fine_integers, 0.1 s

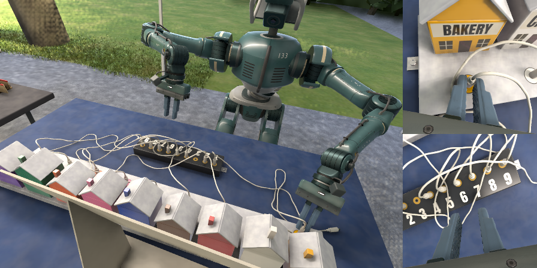R 465 -296 172, 21 -5 -98, -17 -99 1, 24. L 686 198 52, 65 -22 -73, -33 -95 0, 10. Base. Camera 1067 -26 597, -77 -19 -62, -29 96 7
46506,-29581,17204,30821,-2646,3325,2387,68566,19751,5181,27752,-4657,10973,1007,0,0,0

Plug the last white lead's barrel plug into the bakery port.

46594,-29553,17145,30818,-2644,3300,2387,68318,19905,3648,27913,-4680,10630,0,8,-6,0
